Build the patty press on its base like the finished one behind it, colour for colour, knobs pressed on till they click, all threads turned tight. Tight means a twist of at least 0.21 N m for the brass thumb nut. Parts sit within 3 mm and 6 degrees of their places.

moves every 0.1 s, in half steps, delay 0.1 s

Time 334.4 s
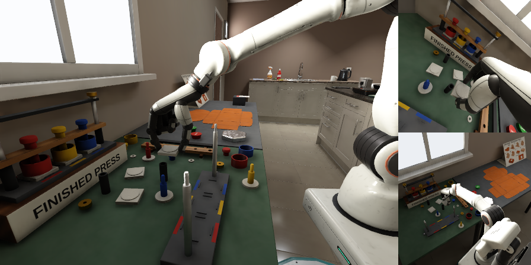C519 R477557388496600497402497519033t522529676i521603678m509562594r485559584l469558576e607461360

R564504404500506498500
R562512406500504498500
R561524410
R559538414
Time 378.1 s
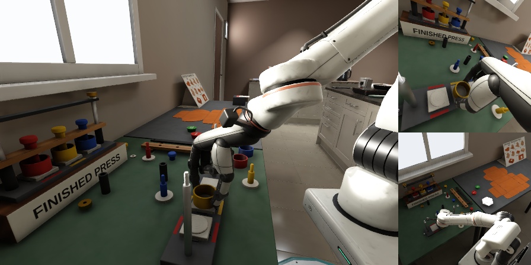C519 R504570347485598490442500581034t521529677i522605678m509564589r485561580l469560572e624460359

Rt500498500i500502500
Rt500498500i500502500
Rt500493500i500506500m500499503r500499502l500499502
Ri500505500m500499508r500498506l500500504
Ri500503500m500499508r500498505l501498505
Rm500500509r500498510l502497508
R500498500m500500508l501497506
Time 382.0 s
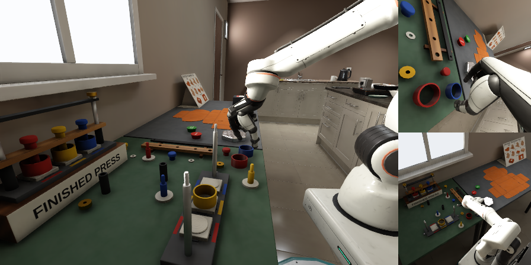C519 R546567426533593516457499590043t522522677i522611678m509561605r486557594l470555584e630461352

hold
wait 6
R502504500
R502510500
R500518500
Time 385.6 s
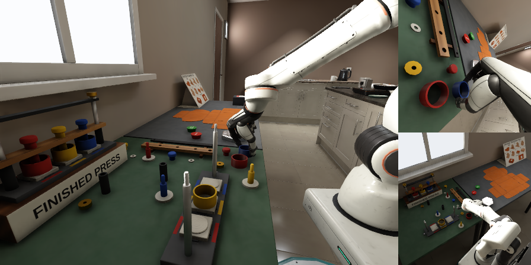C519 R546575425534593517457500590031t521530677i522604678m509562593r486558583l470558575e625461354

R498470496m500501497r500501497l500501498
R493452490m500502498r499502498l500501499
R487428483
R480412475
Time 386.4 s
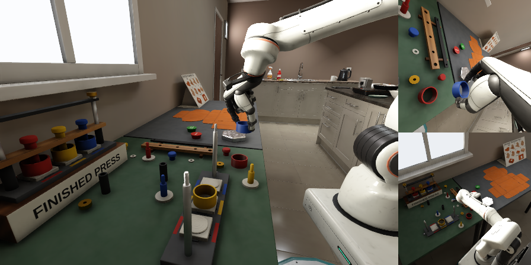C519 R541548418533593517457499590032t522531676i522604678m509564589r486560580l469559572e635462352

R467402454498496498500
R463420444500490498500
R453442427500482498500
R447468413498474498500
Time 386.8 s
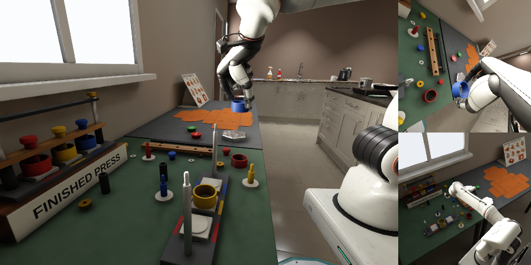C519 R534527407532593519454498589032t522531676i522604678m509564589r486560580l469559572e635462355

R442488403498468498500
R438496398498464500500
R438502398498464500500
R440506402496464500500
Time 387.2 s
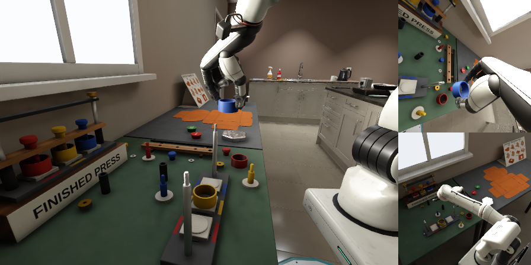C519 R519522384527592527432498573032t522531676i522604678m509564589r486560580l469559572e631461358

R451524415496462500500
R462544430496460502500
R479574455496458502500
R493596478496456502500
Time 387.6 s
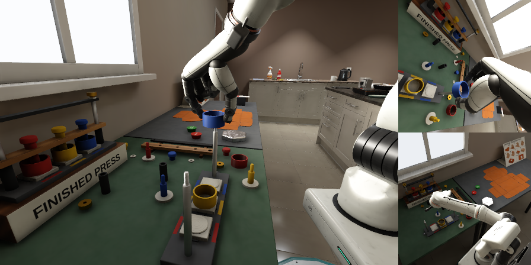C519 R508529367519592534414499551032t522531676i522604678m509564589r486560580l469559572e626461359

R501610490496454502500
R506614496496456502500
R506604500496462504500
R506584500496470504500
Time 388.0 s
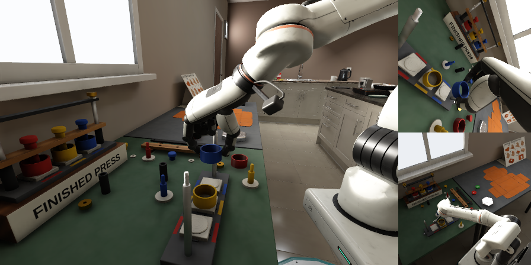C519 R508553365509592538402501520032t522531676i522604678m509564589r486560580l469559572e632461360

R506558500496480502500
R504536500496490502500
R500522500
R500514502
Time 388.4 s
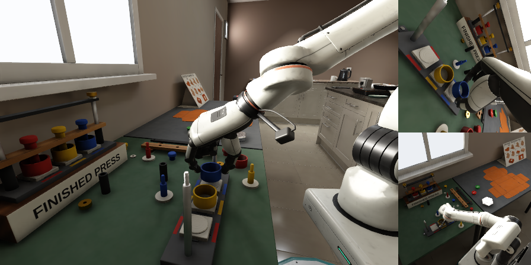C519 R508564365503593538400500508032t522531676i522604678m509564589r486560580l469559572e633462360

R500508502
R500504500
hold
hold
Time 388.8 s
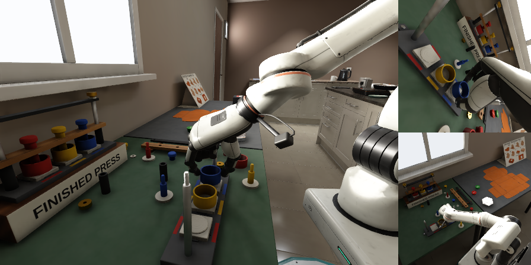C519 R508566365502593537400499508032t522531676i522604678m509564589r486560580l469559572e632462360

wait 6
R502500502
R502502502
R502506504500500502500
R502510504
R502512502
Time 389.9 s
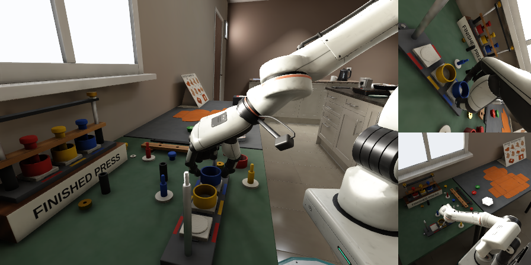C519 R508567365502593537400499508032t522531676i522604678m509564589r486560580l469559572e632462360

R502512500
R500508500
R500504502
hold
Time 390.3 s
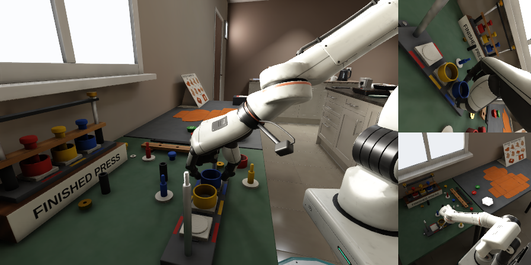C519 R508569365501593537400498508032t522531676i522604678m509564589r486560580l469559572e631461359

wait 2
Rt500505499i500495499
Rt501500500i500499500
Rt500499500i500501500
Rt500499500i500502500
Rt499498500i500502500
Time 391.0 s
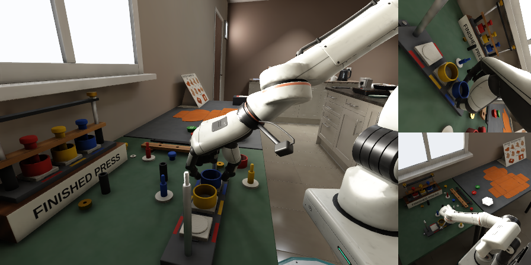C519 R508569366501593537400498508033t522529676i521605678m509564589r486560580l469559572e631461359

Rt500497500i500503500
Rt500493500i500505500m500499506r500500504l501497503
Ri500504500m500498510r500498505l501496505
Ri500502500m500497511r501496507l501497508
Rm500500509r500498508l501499506
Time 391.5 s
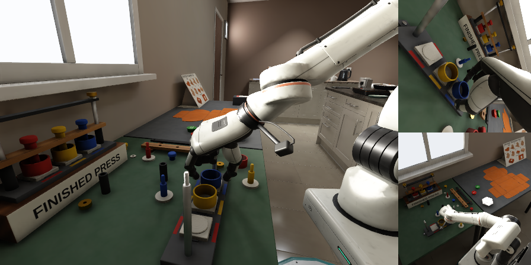C519 R508569365501593537400498508042t521523677i521611678m509562595r486559583l469557575e631461359

R500496500m500501506l501499504
R500490500r500501505l501500502
R502474500m500500502r500500503l500500503
R502454502r500500503
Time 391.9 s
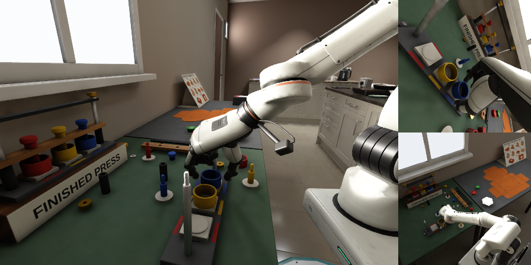C519 R508569365501593537400498508043t522522677i521611678m509562604r486557590l470555581e632461359

R500432502l500500502
R500414504500500498500
R501404512500498496500
R504408526498492496500
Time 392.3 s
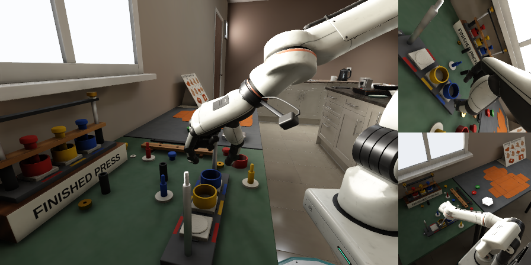C519 R508554366501593538400498508043t522522676i521611678m509562605r486557594l469555584e638463360

R504430540494486494500
R503456550490480495500
R503478554490478495500
R504482558492476496500
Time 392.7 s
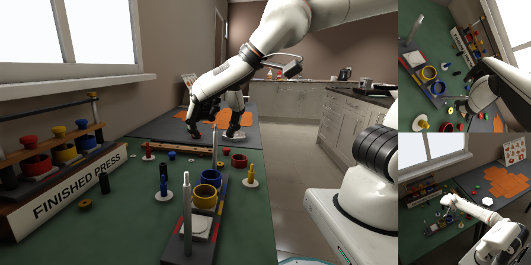C519 R509539373501594533400502497043t522522676i521611678m509562605r486557594l469555584e644464357

R505490556490476497500
R507496556490476497500
R507498556490476497500
R507498556490476497500
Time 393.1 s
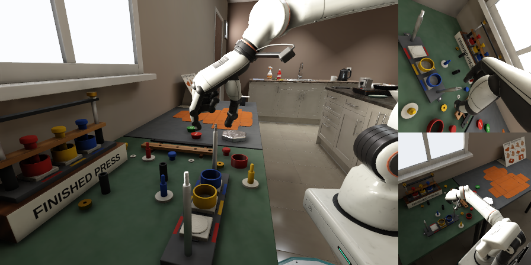C519 R510537385498596526402504479043t522522676i521611678m509562605r486557594l469555584e641464350

R518508557488472495500
R528518558486468493500
R536528556486466495500
R551548543486466495500
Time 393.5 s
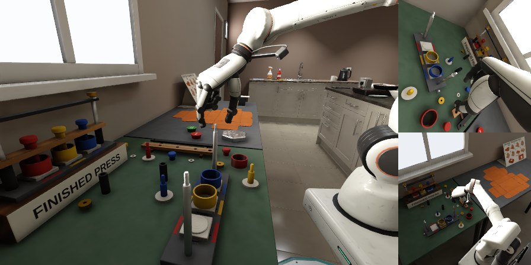C519 R514539397497599516409504458043t522522676i521611678m509562605r486557594l469555584e630461349

R564568530488468493500
R569582520490472493500
R565584512490476493500
R555574507492480493500
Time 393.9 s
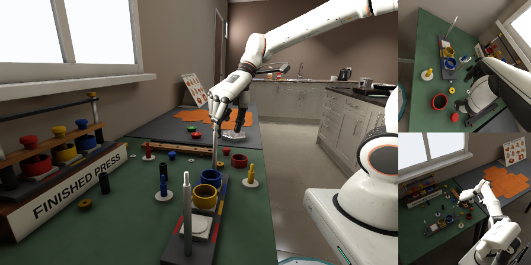C519 R525550404496600507421501439043t522522676i521611678m509562605r486557594l469555584e621460354

R540560504496486492500
R524538501498492494500
R512524499
R504514500
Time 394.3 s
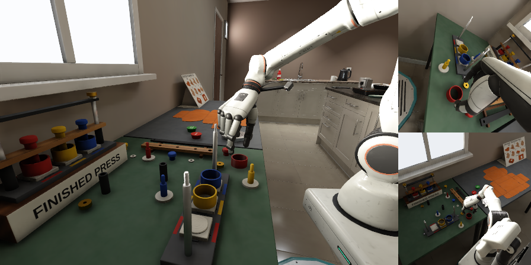C519 R535565405498600501429499429043t522522676i521611678m509562605r486557594l469555584e616460359

R502510500
hold
R502502498
hold
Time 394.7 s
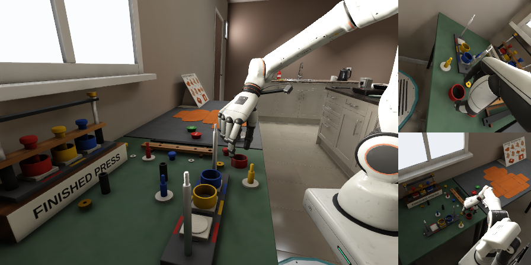C519 R536567405499600501430500429043t522522676i521611678m509562605r486557594l469555584e615460359

hold
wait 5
R500500500
R500504500500498500500
R500508500
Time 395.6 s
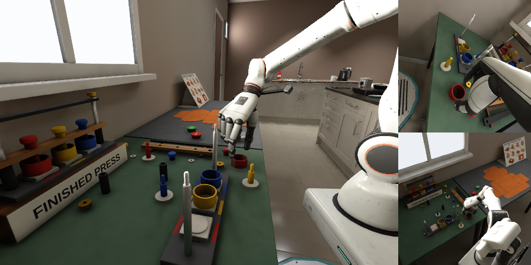C519 R536568405499600501430500429043t522522676i521611678m509562605r486557594l469555584e615460359

R500516500
R500524500
R500528500
R502526498
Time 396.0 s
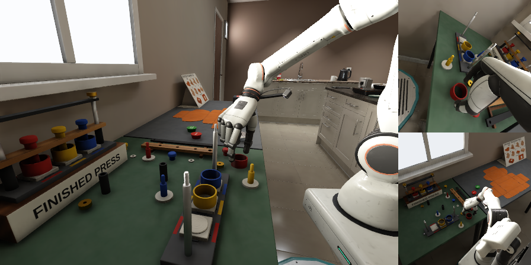C519 R536571405500600501430500428043t522522676i521611678m509562605r486557594l469555584e614460361

R502518498
R500510500
R500504500
hold
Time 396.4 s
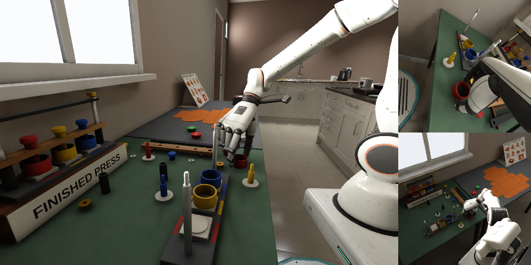C519 R536576405500600501430500428043t522522676i521611678m509562605r486557594l469555584e612461363

hold
Rt500504500i500497500
Rt500506500i500495500
Ri500495500
Rt499505500i500495500
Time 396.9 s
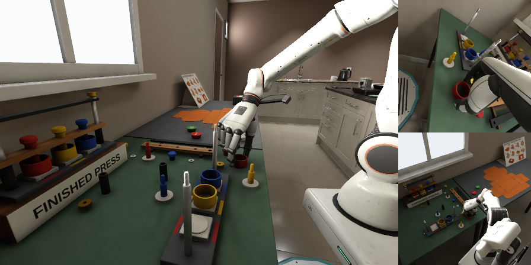C519 R536576405499600501430500428039t522525677i521608678m509562605r486557594l469555584e613461363

Rt499504500i500495500
Rt500504500i500495500
Rt500501500i500499500
Rt501504499i501495499m500500499r500500498l501501499
